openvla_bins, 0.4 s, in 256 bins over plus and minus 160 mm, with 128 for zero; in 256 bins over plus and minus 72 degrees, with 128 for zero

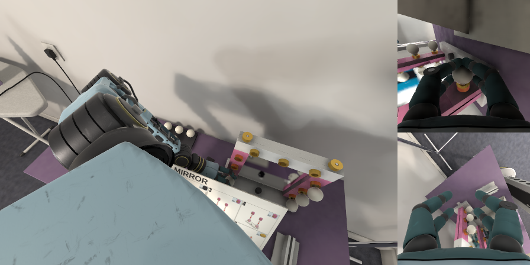R 485 254 337, 0 56 83, -84 45 -31, 39, tips 18 -27 131, 19 28 131, -19 27 131, -19 -27 131. L 117 196 679, 79 51 33, -51 27 81, 0, tips 20 3 130, 19 -9 131, -19 -26 131, -19 25 131. Base. Head 52 56. Camera 1480, 0 -56 -83

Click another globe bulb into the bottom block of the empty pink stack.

128 128 128 128 128 128 88 128 128 128 128 128 128 128 128 128 128 128 128 124 136 123 128 128 128 0 128 128 128 128 126 129 128 128 128 128 128 128 128 128 128 128 128
